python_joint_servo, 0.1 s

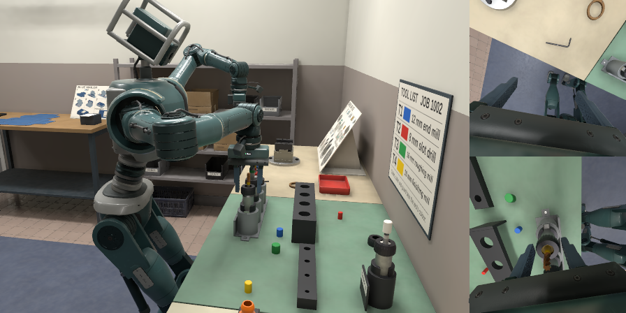R joints 100 67 -96 128 -85 90 158, 350 -256 138, 0 0 -100, -99 13 0, 50. L joints -27 127 42 126 122 -78 54, 341 239 231, 0 0 -100, 0 -100 0, 110. Torso joints 396. Base. Camera 286 -1251 512, 2 96 -27, 100 -3 0
right.servo_j([1.739, 1.177, -1.667, 2.240, -1.484, 1.577, 2.758])
right.gripper.move(0.050)
left.servo_j([-0.474, 2.216, 0.730, 2.194, 2.122, -1.366, 0.943])
left.gripper.move(0.110)
torso.move(0.396)
base.move(0.000, 0.000, 0.000)

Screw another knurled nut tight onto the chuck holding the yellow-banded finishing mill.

right.servo_j([1.719, 1.176, -1.648, 2.240, -1.490, 1.582, 2.420])
